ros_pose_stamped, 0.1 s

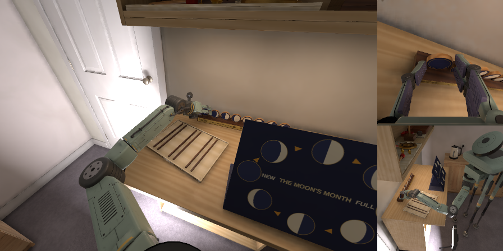R 869 -285 63, 43 -71 -55, -52 -70 50, 54. Base. Camera 239 -23 511, 75 -21 -63, -26 -96 0
pose: {position: {x: 0.8695, y: -0.2853, z: 0.0631}, orientation: {x: 0.864, y: -0.170, z: 0.318, w: 0.351}}
gripper: {position: 0.0539}
base: {forward: 0.0000, left: 0.0000, turn_left: 0.000}

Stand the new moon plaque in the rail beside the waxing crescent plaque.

pose: {position: {x: 0.8629, y: -0.2754, z: 0.0724}, orientation: {x: 0.865, y: -0.169, z: 0.317, w: 0.351}}
gripper: {position: 0.0543}
